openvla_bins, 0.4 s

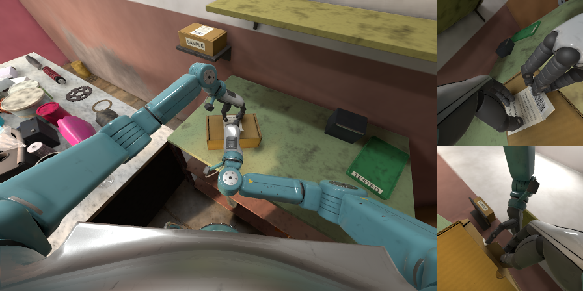R 61 -60 559, 25 -33 91, -3 -94 -33, 1, tips 16 37 125, 20 53 125, 4 53 124. L 58 -115 609, 0 54 84, -97 20 -13, 36, tips 15 -21 125, 21 -72 125, 4 -72 125. Base. Head 4 57. Camera 1339, 0 -54 -84

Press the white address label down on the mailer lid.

128 128 128 128 128 128 67 127 118 128 129 136 128 128 135 129 128 128 128 128 128 128 97 128 128 128 128 128 128 128 127 128 128 128 128 128 128
